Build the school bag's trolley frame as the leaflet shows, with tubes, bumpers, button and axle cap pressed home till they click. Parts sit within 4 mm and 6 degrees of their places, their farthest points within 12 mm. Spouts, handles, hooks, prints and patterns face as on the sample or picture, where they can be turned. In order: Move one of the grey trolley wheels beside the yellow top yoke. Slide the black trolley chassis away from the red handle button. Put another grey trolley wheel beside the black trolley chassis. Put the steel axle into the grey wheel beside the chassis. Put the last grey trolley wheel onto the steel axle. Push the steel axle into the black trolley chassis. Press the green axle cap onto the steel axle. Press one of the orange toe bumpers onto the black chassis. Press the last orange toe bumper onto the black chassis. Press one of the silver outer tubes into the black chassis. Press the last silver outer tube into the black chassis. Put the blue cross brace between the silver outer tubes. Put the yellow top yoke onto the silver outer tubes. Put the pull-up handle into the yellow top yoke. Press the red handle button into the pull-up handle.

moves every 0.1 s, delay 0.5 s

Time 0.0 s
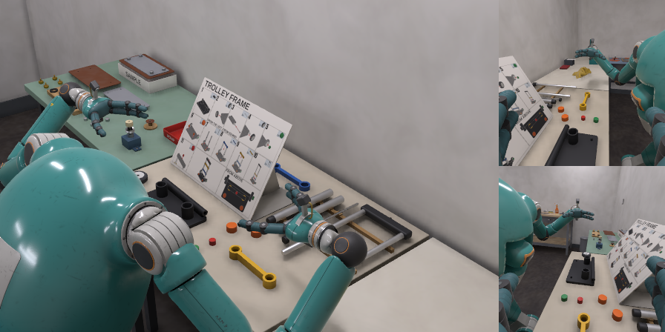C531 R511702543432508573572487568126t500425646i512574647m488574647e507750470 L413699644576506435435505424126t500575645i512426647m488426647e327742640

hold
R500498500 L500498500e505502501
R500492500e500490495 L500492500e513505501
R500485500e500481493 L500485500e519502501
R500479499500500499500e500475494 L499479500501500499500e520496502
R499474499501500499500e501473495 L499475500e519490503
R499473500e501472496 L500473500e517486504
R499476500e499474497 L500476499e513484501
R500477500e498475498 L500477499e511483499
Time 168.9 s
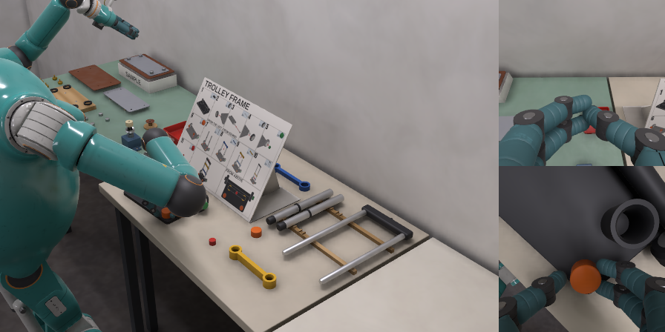C531 R441756614502600504600498505028t500476645i512523646m488520645e465694543 L408668738564564542555500417000t500510643i512501645m488501645e318683719

Ri500505501 Lt500493497i500506497m500506497
R501497500m500505502 Lt500501500i500501500m500501500
R501488499i500505501 Lt500505502i500496502m500496502
R500480499i500502500m500502501
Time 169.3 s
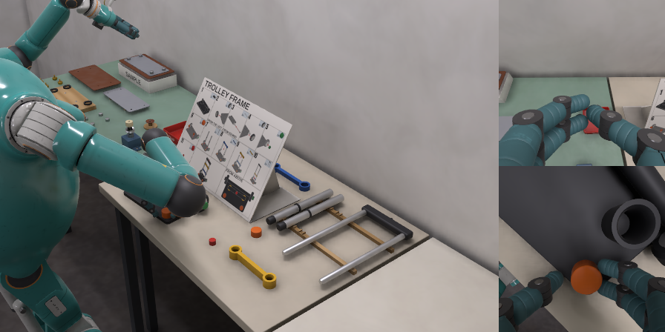C531 R441756614502600504600498505034t500472645i512524646m488522645e465694543 L408668738564564542555500417000t500512644i512500645m488500645e318683719

R499477500i500499500 Li500497501m500497501
R499478500e506487503 Lt500497499i500502499m500502499
R500478500t500499500 Lt500490496i500508496m500508496
R501482500 Lt500488494i500509495m500509495
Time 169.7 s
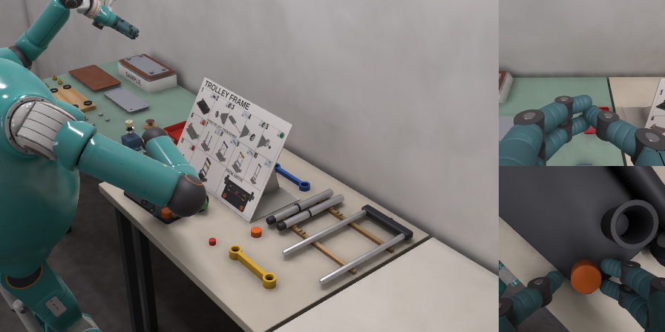C531 R441755614502600504600498505038t500472645i512528647m488526646e465694543 L408668738564564542555500417000t500510643i512502644m488502644e318683719

R500492500 Lt500491495
Lt500497499i500502499m500502499
Lt500504502i500497502m500497502
Lt500505502i500496502m500496502
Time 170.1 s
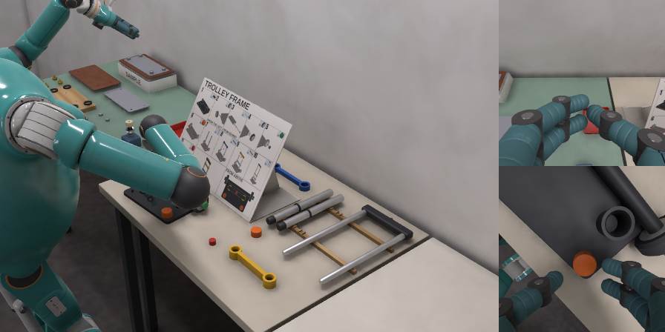C531 R441745614502600504600498505038t500472645i512528647m488527647e467689544 L408668738564564542555500417000t500512644i512500645m488500645e318683719

R506500498500502500500t500499500i500501500m500501500
R518499495500505500500 Lt500501500i500499500m500499500
R530498491500508500500 Lt500494497i500505497m500505497
R539498488500511501500 L500500500t500488495i500510495m500510495
R545498486500513501500
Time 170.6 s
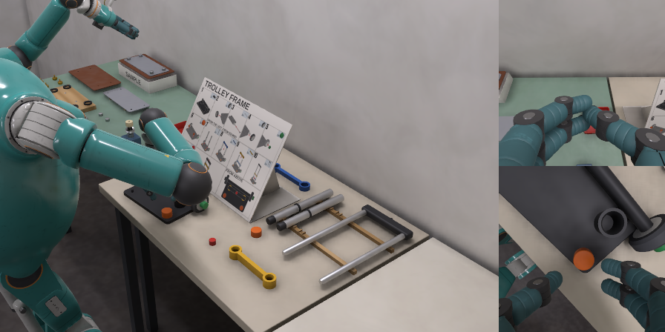C531 R441742614502600504600498505039t500471645i512528647m488527647e469687544 L408668738564564542555500417000t500510643i512501644m488501644e318683719

R547498486500513500500 Lt500494498i500505498m500505498
R546498486500512500500 Lt500501500i500500501m500500501
R547497486500513500500 Lt500505502i500496502m500496502
R547497485500513500500
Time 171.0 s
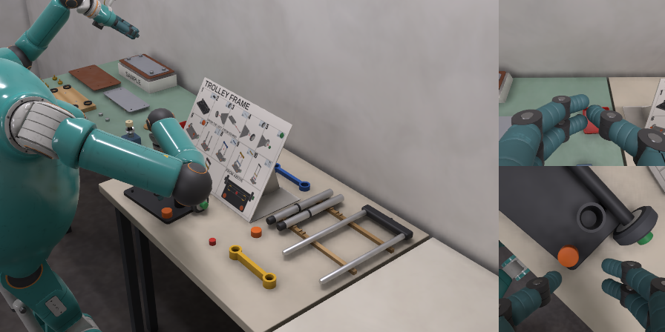C531 R448741612502600504600498498040t500471645i512528647m488528647e469684540 L408668738564564542555500417000t500512643i512500645m488500645e318683719

R546498486500513500500
R545498486500513501500 Lt500497499i500502499m500502499
R545498486500512501500e502492500 Lt500490496i500507496m500507496
R542497488500511500500 Lt500488494i500509495m500509495
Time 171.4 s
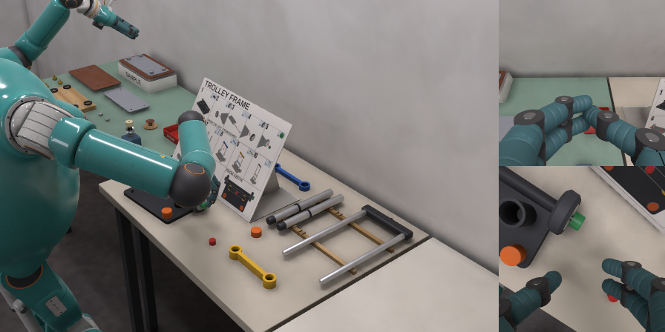C531 R468740606502600504598499479040t500471645i512528647m488528647e469679531 L408668738564564542555500417000t500510643i512502644m488502644e318683719

R533498490500509499500
R521499493499506499500 Lt500497499i500503499m500503499
R510499497499503500500 Lt500504502i500498502m500498502
R502500500500501500500 Lt500505502i500497502m500497502
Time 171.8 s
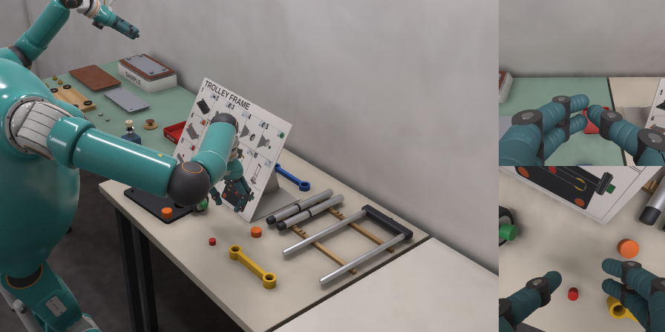C531 R489739600501600503591500459040t500471645i512528647m488528647e469676527 L408668738564564542555500417000t500513644i512499645m488499645e318683719

hold
Lt500501500i500499500m500499500
R500505500 Lt500494497i500505497m500505497
R500517501 Lt500488495i500509495m500509495
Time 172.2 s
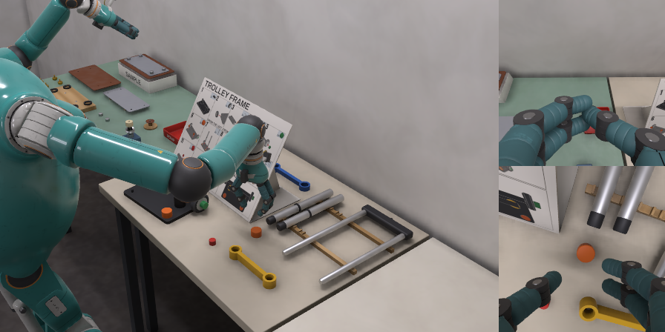C531 R504738596502600503585500447040t500471645i512528647m488528647e470674529 L408668738564564542555500417000t500509642i512502644m488502644e318683719

R499527501
R499531501 Lt500493498i500505498m500505498
R499530501 Lt500501500i500500501m500500501
R500525501 Lt500505502i500496502m500496502
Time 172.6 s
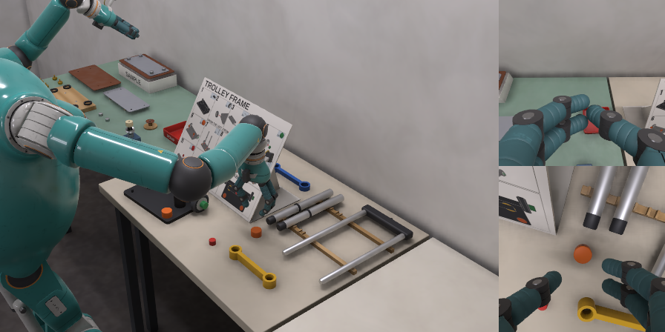C531 R504738596502600503584500446040t500471645i512528647m488528647e470674529 L408668738564564542555500417000t500513644i512499645m488499646e318683719

R500519500 Li500497501m500497501
R500515501
R500510500 Lt500497499i500503499m500503499
R500505500 Lt500490496i500507496m500507496
